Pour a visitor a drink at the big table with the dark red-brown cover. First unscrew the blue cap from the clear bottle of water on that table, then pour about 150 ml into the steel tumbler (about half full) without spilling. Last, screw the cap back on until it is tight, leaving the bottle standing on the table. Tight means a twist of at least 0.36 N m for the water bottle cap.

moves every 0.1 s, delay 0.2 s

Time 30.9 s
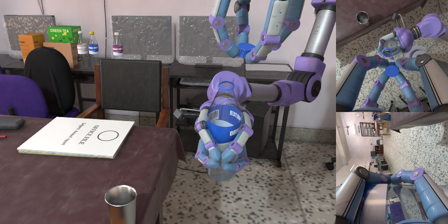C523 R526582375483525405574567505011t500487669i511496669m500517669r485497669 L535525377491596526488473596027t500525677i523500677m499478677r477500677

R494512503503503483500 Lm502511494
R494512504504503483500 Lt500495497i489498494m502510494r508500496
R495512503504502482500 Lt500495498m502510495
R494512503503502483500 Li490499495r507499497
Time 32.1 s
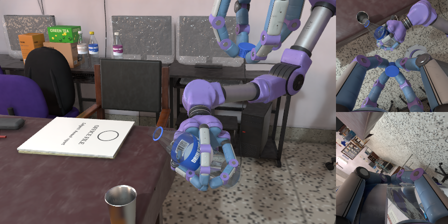C523 R519599379500542409600497498011t500487669i511496669m500517669r485497669 L535525377491596526488473596027t500525677i524500677m499478677r477499676

R493516504504503483500
R494517504504502483500
R494516503503502484500t501513491i491495495 Lt500491496
R495515503503502486500 Lm502516492
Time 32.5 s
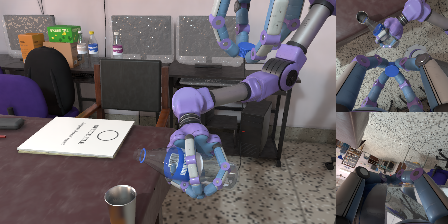C523 R517606381508544411596471494011t500487669i511496669m500517669r485497669 L535524377491596526488473596027t500524677i523500677m499478677r477499676

R496511503502502490500
R497506502502501493500 Lt500492496i484498492m502515492r512500494
R499504501502501496500 Lt500493496i485498492m502514493
Lt500493497i486498493m502513494r511500495
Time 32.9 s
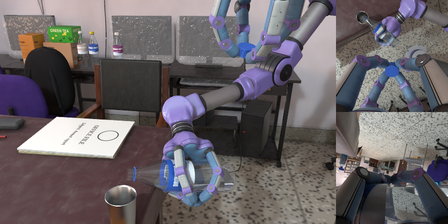C523 R516612382513544411588454491011t500487669i511496669m500517669r485497669 L535525377491596526488473596027t500524677i523499677m499478677r477499676

Lt500494497m502513493r510500495
Li487499493
Li487499494m502513494
Li488499494m502512494r509500496
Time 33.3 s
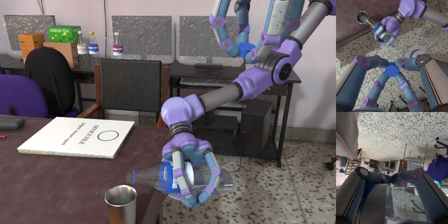C523 R515613382514544411587452490011t500487669i511496669m500517669r485497669 L535525377491596526488473596027t500524677i523499677m499477677r477499677

R500499500501499498500 Li488498494
R501498501501499497500 Lt500494497
R501495501501500496500
R501494501502500494500 Lt500495497m502511494
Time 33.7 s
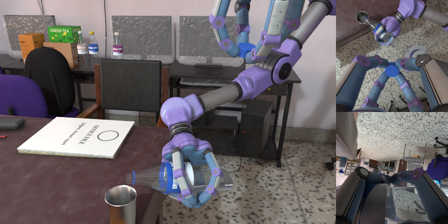C523 R515613382515544412587451490011t500487669i511496669m500517669r485497669 L535524377491596526488473596027t500524677i524499677m499477677r477499677

R500494500502500494500t500509497i484504490m500487493r515503491 Lr508500496
R501494500502500494500 Li489498494
R502494501503500494500 Lt500493497i487498493m502512494r510499495
R500493501503499494500 Lt500492496i485499492m502514493r512499494
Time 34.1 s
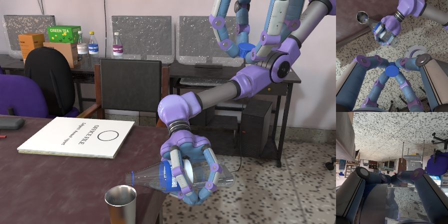C523 R516611382518544412583445489009t500487670i510498669m499515667r487500667 L535525377491596526488473596027t500525677i524499677m499478677r477500677

R500493500502499494500t500510495i483502490m501488495r511499495 Lt500491496i484499492m502515492r513499493
R500493500502500494500
R501493501503500494500 Lt500492496i485498492r512500494
R500493501502500494500
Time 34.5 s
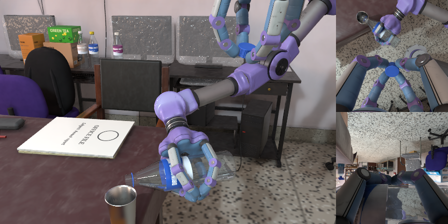C523 R517608382523545414577438488008t500487670i510499669m499515667r488501667 L535525377491596526488473596027t500524677i523500677m499478677r477499677

R500494500502500496500t500510495r513499493 Lt500493497i486498493m502513493r511500495
R500496500502499497500
Li487498493r510500495
R499499500500500500500 Lt500494497i487498494m502512494
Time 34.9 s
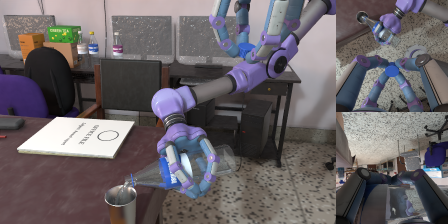C523 R517606382526545415572432486008t500487670i510499669m498515668r488501667 L535525377491596526488473596027t500524677i523499677m499478677r477499677

Li488498494m502511495r509500496
Lt500495497i489498494m502510495r508500496
R500500500 Li490498495
Lm502510495r507499496
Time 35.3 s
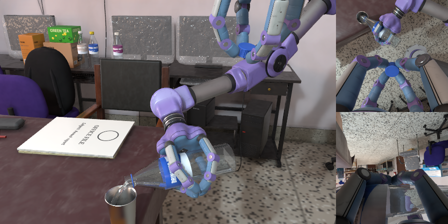C523 R517605382527545415572431487008t500487670i510499669m498515668r488501667 L535525377491596526488473596027t500524677i524499677m499477677r477499677

Li488499494m502511494r509499495
Lt499493497i486499493m502513493r511500495
Lt499492496i485499492m502514492r512500494
Li485498492
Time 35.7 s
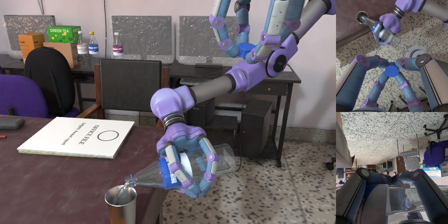C523 R517606382527545415572432487008t500487670i510499669m498515668r488501667 L535525377491596526488473596027t500525677i524499677m499478677r477499677

Lm502514493
hold
hold
hold
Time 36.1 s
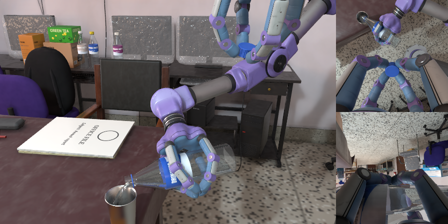C523 R517606382527545415572432487008t500487670i510499669m498515668r488501667 L535525377491596526488473596027t500524677i523500677m499478677r477499677

hold
hold
hold
hold
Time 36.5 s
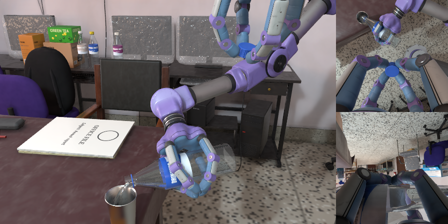C523 R517606382527545415572432487008t500487670i510499669m498515668r488501667 L535525377491596526488473596027t500524677i523500677m499478677r477499677

hold
hold
hold
hold
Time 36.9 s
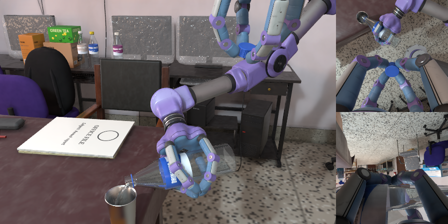C523 R517606382527545415572432487008t500487670i510499669m498515668r488501667 L535525377491596526488473596027t500524677i523500677m499478677r477499677

hold
hold
hold
hold
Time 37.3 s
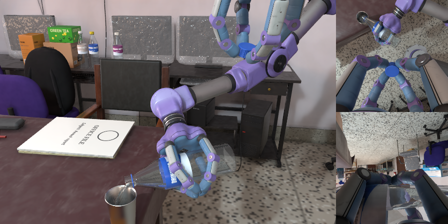C523 R517606382527545415572432487008t500487670i510499669m498515668r488501667 L535525377491596526488473596027t500524677i523500677m499478677r477499677

hold
hold
hold
hold
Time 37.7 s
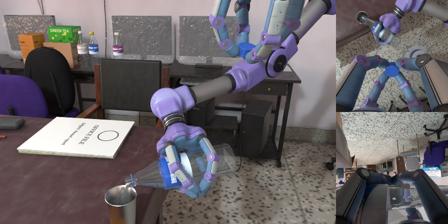C523 R517606382527545415572432487008t500487670i510499669m498515668r488501667 L535525377491596526488473596027t500524677i523500677m499478677r477499677

hold
hold
hold
hold
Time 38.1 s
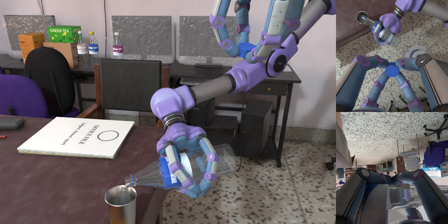C523 R517606382527545415572432487008t500487670i510499669m498515668r488501667 L535525377491596526488473596027t500524677i523500677m499478677r477499677

hold
hold
hold
hold
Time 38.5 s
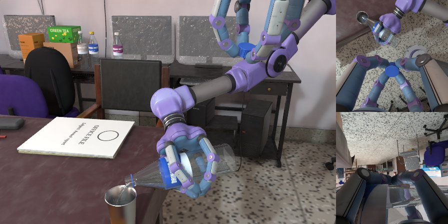C523 R517606382527545415572432487008t500487670i510499669m498515668r488501667 L535525377491596526488473596027t500524677i523500677m499478677r477499677

R500502500500500503500
R500504500500501505500
R500507500499501508500
R499510500497500510500
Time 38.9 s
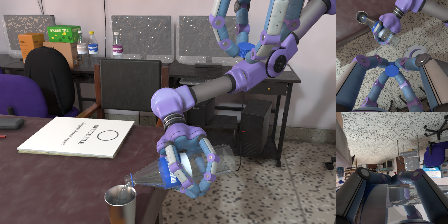C523 R517606382526545415573433487008t500487670i510499669m498515668r488501667 L535525377491596526488473596027t500524677i523500677m499478677r477499677

R499510499497500511500
R499507499497500512500
R501498498497499514500
R503491498497499515500
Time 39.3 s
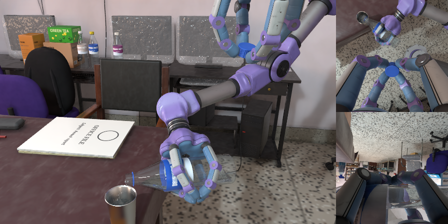C523 R516610382519545413582444489008t500488670i510499669m498515668r488501667 L535525377491596526488473596027t500524677i523500677m499478677r477499677

R505485497498498516500
R506483497498498517500
R505483497498498517500
R506484497498498517500
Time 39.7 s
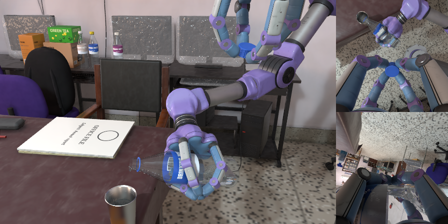C523 R517606381511545412593464493008t500488670i510499669m498515668r488502667 L535525377491596526488473596027t500524677i523500677m499478677r477499677

R506484496497497517500
R506485496497497516500
R505486497498498517500
R506486497498498517500
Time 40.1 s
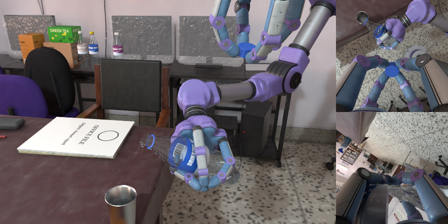C523 R519599380502544410599489497008t500488670i510499669m498515668r488502667 L535525377491596526488473596027t500524677i523499677m499478677r477499677

R506486496498498517500
R506487496498497516500
R506487497497497516500
R506488497497498517500
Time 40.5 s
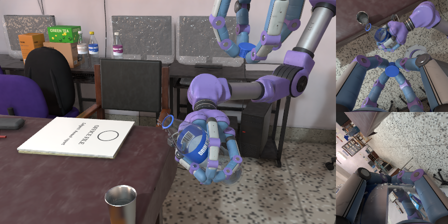C523 R521593378494541409599515500008t500488670i510499669m498515668r488502667 L535525377491596526488473596027t500524677i523499677m499478677r477499677

R506488497498498517500
R506488497498498517500
R505488497498497517500
R505488496498497517500 Lt499493496m501513493
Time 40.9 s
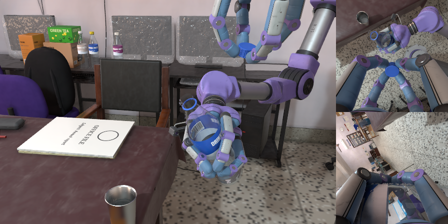C523 R524587377488535407592539503008t500488670i510499669m498515668r488502667 L535525377491596526488473596027t500524677i523499677m499478677r477499677

R506487496498498516500
R506487497497498516500
R505488497497498517500 Lt499492496m502515492r513500493
R505488497498498516500 Lt499491496i483498491m502516492r514500493
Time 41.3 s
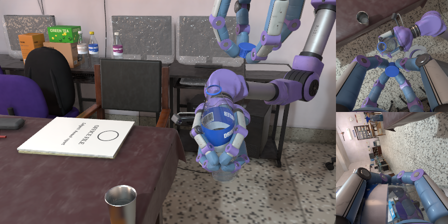C523 R526582375484528406579561505008t500488670i510499669m498515668r488502667 L535525377491596526488473596027t500524676i523499677m499478677r477499677

R504489497499498513500 Lt499491496
R503492498499498509500 Lt499491496
R501497499499499505500 Lt499492496
R501499500 Lt499492496i484498492m502515492r513500493
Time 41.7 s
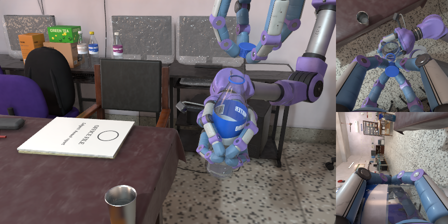C523 R528577374481522404564577505008t500488670i510499669m498515668r488502667 L535524377491596526488473596027t500524677i523499677m499478677r477499677

Lt499493496i485498492m502513493r512499494
Lt499493497i486498493
Lt499494497r511500495
Lt499494497
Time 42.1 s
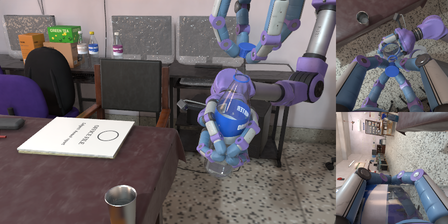C523 R528576374481520404562579504008t500488670i510499669m498515668r488502667 L535525377491596526488473596027t500524677i523499677m499478677r477499677

Lt499494497i487498493m502512494
hold
hold
Lt499494497i488499494r510499495
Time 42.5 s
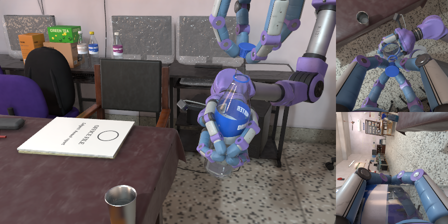C523 R528577374481520404562578504008t500488670i510499669m498515668r488502667 L535525377491596526488473596027t500524677i523499677m499478677r477499677

Lt499494497m502511494
Lt499494497
Lt499494497
hold
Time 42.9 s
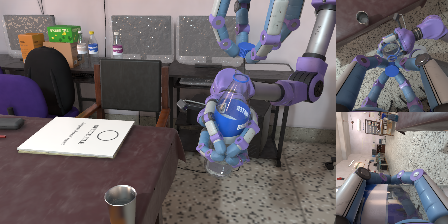C523 R528577374481520404562578504008t500488670i510499669m498515668r488502667 L535525377491596526488473596027t500524677i523499677m499477677r477499677

hold
hold
hold
hold
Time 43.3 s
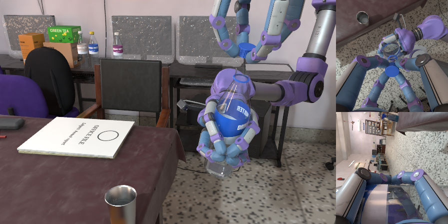C523 R528577374481520404562578504008t500488670i510499669m498515668r488502667 L535525377491596526488473596027t500524677i523499677m499477677r477499677

hold
hold
hold
hold
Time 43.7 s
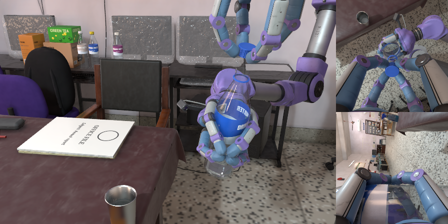C523 R528577374481520404562578504008t500488670i510499669m498515668r488502667 L535525377491596526488473596027t500524677i523499677m499477677r477499677

L500501501
L500505502
L500511504
L500515504
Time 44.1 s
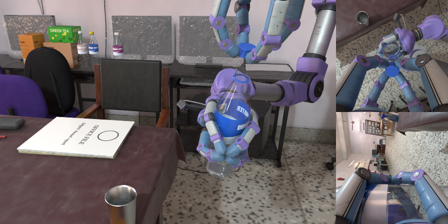C523 R528577374481520404562578504008t500488670i510499669m498515668r488502667 L535525377491596526488473596027t500524677i523499677m499477677r477499677

L499516504
L500513504
L500509503
L499507502
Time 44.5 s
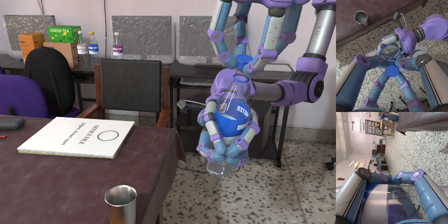C523 R528577374481520404562578504008t500488670i510499669m498515668r488502667 L535531379491596526488473596027t500524677i523499677m499477677r477499677

L499506502
L500507502t499494497m503511495r511500495
L500507502t499493497i487498493m503512495r511500494
Lt499492497i486498493r512500494
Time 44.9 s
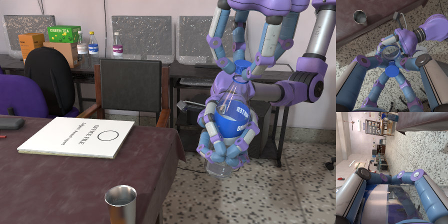C523 R528577374481520404562578504008t500488670i510499669m498515668r488502667 L534533380491596526488473596027t500525677i523500677m499478677r477499676

Lt499492496r512499494
L500505501t499492496
Lt499493496i487498494m502510496r510499496
Ri482500489m502486493 Lt499493496i488498494m503509496r509499496
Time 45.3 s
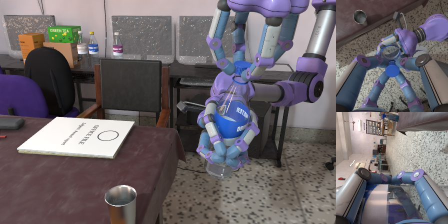C523 R528577374481520404562578504008t500488670i510500669m498515668r489502667 L534533380491596526488474596027t500525677i523500677m499478676r478500676

Lt499493496
R500497500 Lt499493496r510499495
Lt499492496i486498493m502510495r511499494
Lt499491496m502511495r512499494
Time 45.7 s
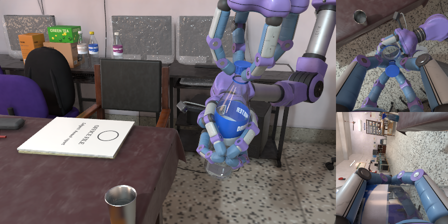C523 R528577374481519404562578504007t500488670i510500669m499515668r489502667 L534533380491596525488474596027t500525677i524500677m499479676r477500676

Lt499490495i484497491m502513494r513499493
Lt499489494i483497490r514499493
Lt499489494i483497491
L500505501t499489494
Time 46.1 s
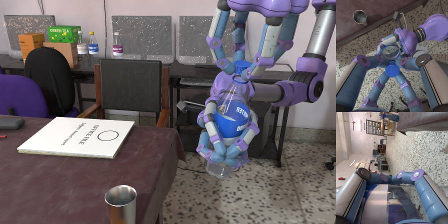C523 R528577374481519404562578504007t500488670i510500669m499515668r489502667 L534533380491596525488474596027t500525677i523500676m499479676r478500676

L500503500t499488494i482498490m502514493r515499492
L501501500t499488494i481498490
L502501499t499488494m503515493r516499492
L502501499t499488494
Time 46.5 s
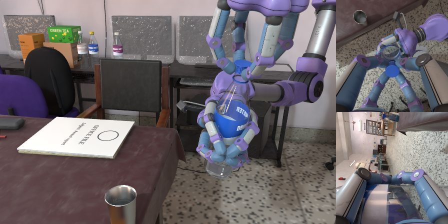C523 R528577374481519404562578504007t500488670i510499669m499515668r489502667 L534533380491596526488474596027t500525677i523500676m499479676r478500676

L501502500t499488494
Lt499489494r515499492
Lt499490495i482498491m502514493r514500493
Lt499490495i483498491
